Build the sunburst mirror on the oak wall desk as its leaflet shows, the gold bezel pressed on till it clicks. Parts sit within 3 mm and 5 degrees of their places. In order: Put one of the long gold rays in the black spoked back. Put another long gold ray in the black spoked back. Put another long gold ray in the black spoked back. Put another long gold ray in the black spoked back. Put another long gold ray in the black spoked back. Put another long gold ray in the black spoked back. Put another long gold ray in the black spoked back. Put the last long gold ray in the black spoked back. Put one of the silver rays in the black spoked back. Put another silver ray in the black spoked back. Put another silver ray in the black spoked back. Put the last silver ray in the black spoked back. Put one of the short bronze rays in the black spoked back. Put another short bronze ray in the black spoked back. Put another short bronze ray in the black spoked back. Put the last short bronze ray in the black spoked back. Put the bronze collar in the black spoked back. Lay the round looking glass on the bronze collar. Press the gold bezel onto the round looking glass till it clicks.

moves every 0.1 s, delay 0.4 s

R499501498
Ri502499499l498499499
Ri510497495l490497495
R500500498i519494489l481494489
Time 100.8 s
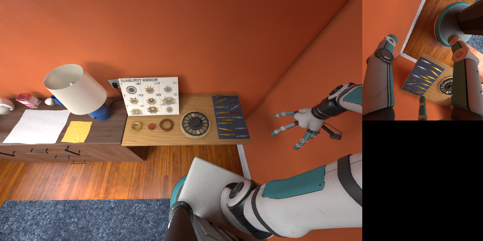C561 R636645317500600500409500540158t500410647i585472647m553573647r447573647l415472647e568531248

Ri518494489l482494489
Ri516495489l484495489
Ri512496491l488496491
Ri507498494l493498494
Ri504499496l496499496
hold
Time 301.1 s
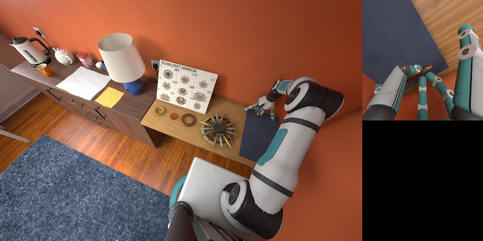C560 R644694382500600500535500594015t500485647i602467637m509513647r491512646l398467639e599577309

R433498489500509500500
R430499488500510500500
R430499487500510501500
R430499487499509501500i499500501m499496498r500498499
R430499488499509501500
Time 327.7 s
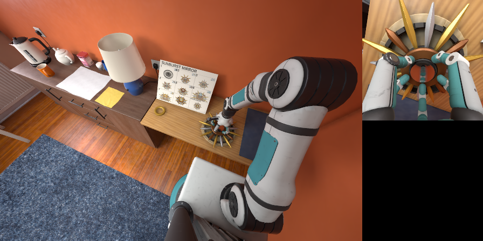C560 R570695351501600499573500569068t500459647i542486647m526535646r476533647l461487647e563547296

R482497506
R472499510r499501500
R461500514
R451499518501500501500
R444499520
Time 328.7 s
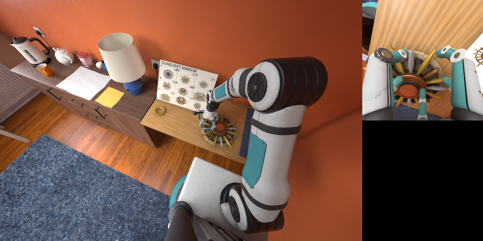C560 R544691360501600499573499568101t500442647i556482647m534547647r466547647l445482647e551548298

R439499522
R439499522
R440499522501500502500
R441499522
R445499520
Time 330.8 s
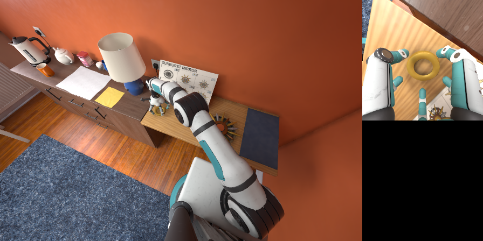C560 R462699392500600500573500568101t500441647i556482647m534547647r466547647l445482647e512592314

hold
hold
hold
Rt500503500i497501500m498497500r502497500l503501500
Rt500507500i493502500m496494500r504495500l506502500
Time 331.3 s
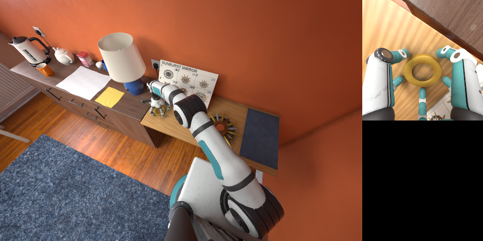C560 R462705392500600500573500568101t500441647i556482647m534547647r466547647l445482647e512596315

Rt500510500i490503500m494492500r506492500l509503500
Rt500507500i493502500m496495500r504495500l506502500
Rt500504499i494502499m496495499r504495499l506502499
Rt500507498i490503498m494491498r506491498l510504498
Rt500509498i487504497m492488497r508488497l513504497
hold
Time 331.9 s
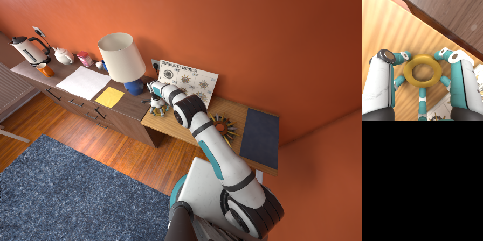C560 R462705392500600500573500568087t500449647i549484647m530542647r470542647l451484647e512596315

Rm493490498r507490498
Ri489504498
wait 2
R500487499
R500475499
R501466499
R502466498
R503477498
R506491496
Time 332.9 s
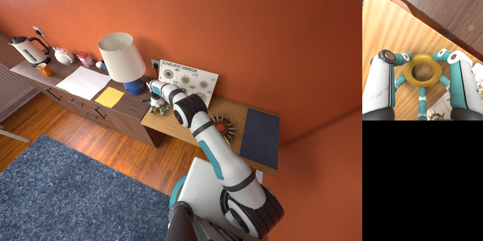C560 R462703392500600500573500568082t500451646i547485646m529540646r471540646l454484646e512595314

R513498493
R522499491
R533498487
R542498483
R551498480
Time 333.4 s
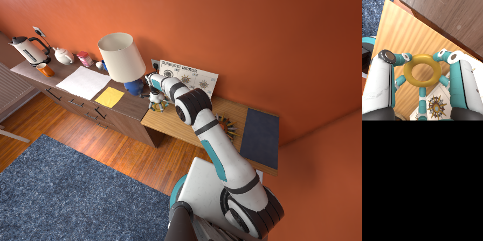C560 R464690391500600500573500569082t500451646i547485646m529540646r471540646l454484646e514586312

R556498477
R559498476
R560499476
R560499476
R559499476
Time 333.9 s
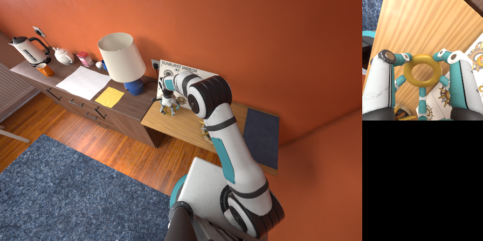C560 R486690383499600500573500568082t500451646i547485646m529540646r471540646l454484646e523570309

R559499476
R560499477
R560498477
R560498476
R559499476
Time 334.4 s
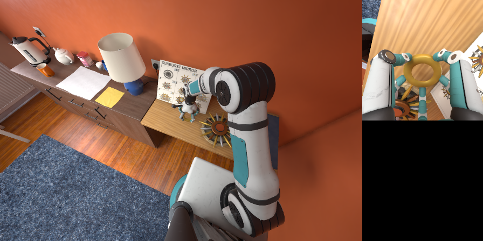C560 R519691370499600500573500569082t500451646i547485646m529540646r471540646l454484646e539555303

R556499478
R549499481
R542499484
R531500487i489505498m494489498l511505498
R521501491
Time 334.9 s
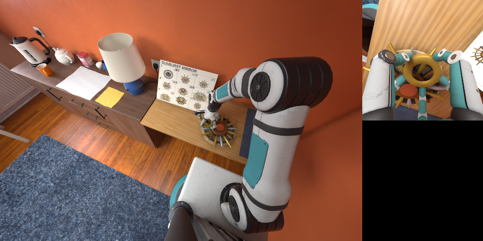C560 R552690358499600500573500569082t500451646i547485646m529540646r471540646l454484646e554547297

R512501495
R506501497
hold
hold
hold
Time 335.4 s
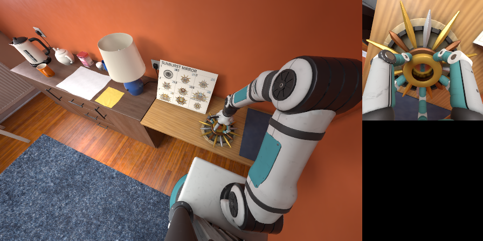C560 R569691351499600500573500568082t500451646i547485646m529540646r471540646l454485646e563544293

hold
R501500499
R501502499
R501503499
R500503499
R500503499
R500502499
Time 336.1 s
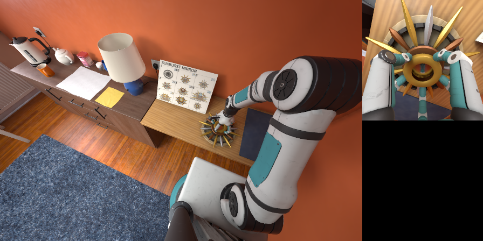C560 R570692351500600500573500569082t500451646i547485646m529540646r471540646l454485646e564545293

R501502499
R501502499
R500502499
R500501499
hold
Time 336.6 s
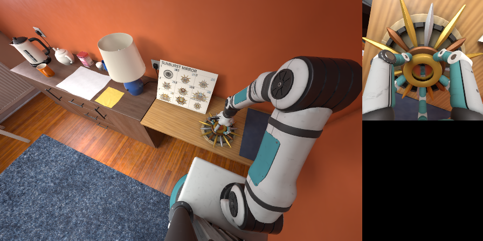C560 R570694351500600500573500568082t500451646i547485646m529540646r471540646l454485646e564546295

hold
Rr506489498l511503498
R501500499
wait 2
R500504498t500510498i487506497m491488497r508488497l513505497
R500508498t500512498i484507496m489485496r510485496l517506496
R500510498i483507496
R501511498t500513497i482506495r511485495l518507495
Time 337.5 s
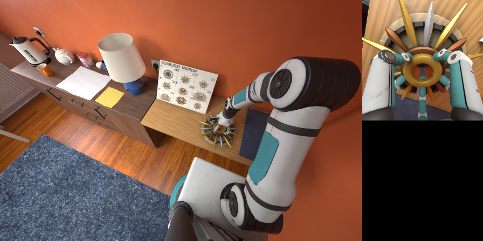C560 R570695351500600500573500569082t500451646i547485646m529539646r471539646l454484646e564547296

R501512499i483506496m489485496
R500514499
R500515498
hold
R501515498500500500500
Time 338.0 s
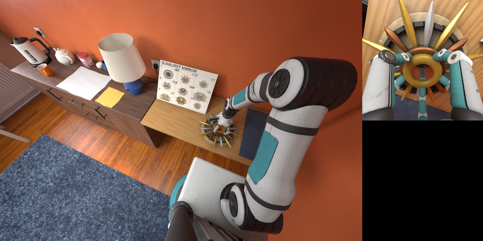C560 R571696352500600500573500569082t500451646i546485646m528539646r471539646l454484646e564547298

hold
R501511498
R501507498
R501503498
R501500498
R500499499
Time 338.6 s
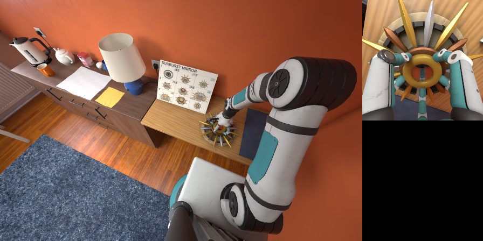C560 R571696352500600501573500569082t500451646i546485646m528539646r471539645l453484645e564547298

R500498499
hold
hold
hold
Rt500506499i491503498m495492498r505493498l509503498
Rt500499500i499500500m500499500r500500501l500499500
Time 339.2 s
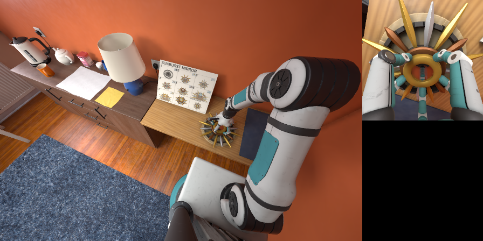C560 R570695351500600500573500569081t500451646i546485646m528539646r471539646l454484646e564547296

Ri501500500m500501500r500501500
Rm500501500r500501500l499500500
Rt500499500i501500500m500501500r500500499
Rm501501500r499501500l499500500
Rt500495500i505498500m503504500r497504500l496499500
Rt500495500i505498500m504504500l494498500
Ri505498500l495499500
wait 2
Rr499501501l500500501
hold
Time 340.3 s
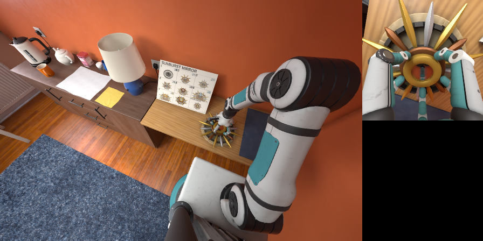C560 R570695351500600500573500569092t500446646i551483646m531544647r468543646l449483646e564547296

hold
R501497499t500496500i503499500m502503500r498503500l497499500
R501492499t500493500i507498500m504506500r496505500l494498500
R501482498t500490501i510497501m506508500r495508500l491497500
R501472498t500489500i511497500m507509500r494509500l489497500
R506462496500501500500t500489500i511497500m507509500r493510500l489497500
R514456493500504500500t500489500i511497500m507509500r493510500l489497500
R532453486500509500500t500491500i509497500m506508500r494508500l491497500
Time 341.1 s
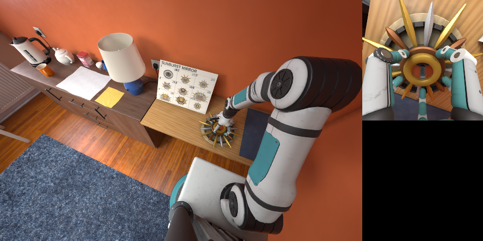C560 R570694351500600500573500569099t500442646i554482646m533547647r466547647l445482647e564546295

R550454478499514500500
R560459474499517500500
R562465473500518500500
R561477473500518500500
R556488475499517499500
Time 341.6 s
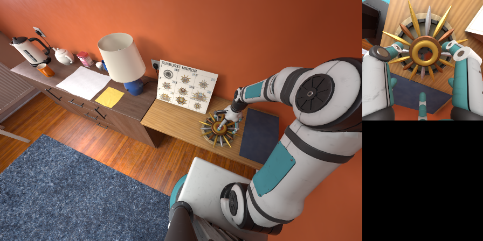C560 R578673348500600501577499563135t500424647i572477647m544561647r456561647l429477647e565536278

R541495482499512499500
R524499490499507499500
R510500495
hold
hold
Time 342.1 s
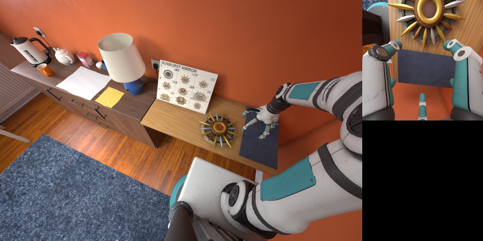C560 R610657334499600501594500535141t500422647i574476647m546563647r454563647l426476647e570532264

R500500499
hold
hold
hold
hold
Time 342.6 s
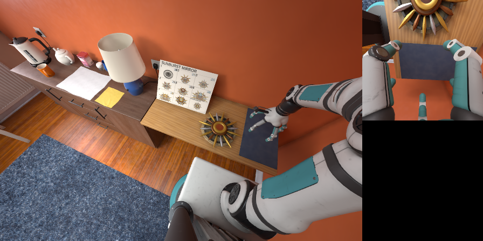C560 R616657332500600500596500529141t500422647i574476647m546563647r454563647l426476647e572532264

hold
hold
hold
hold
hold
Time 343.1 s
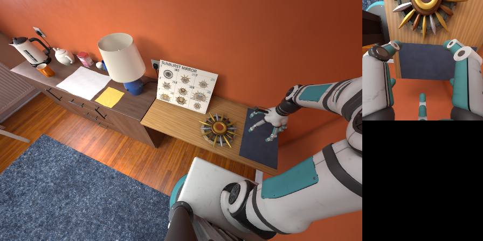C560 R616657332500600500596500529141t500422647i574476647m546563647r454563647l426476647e572532264

hold
hold
hold
hold
hold
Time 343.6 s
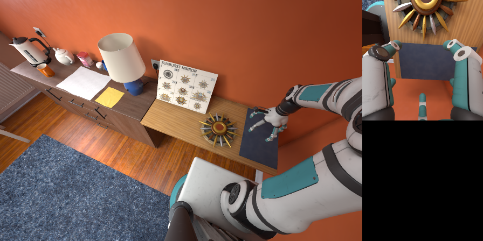C560 R616657332500600500596500529141t500422647i574476647m546563647r454563647l426476647e572532264

done
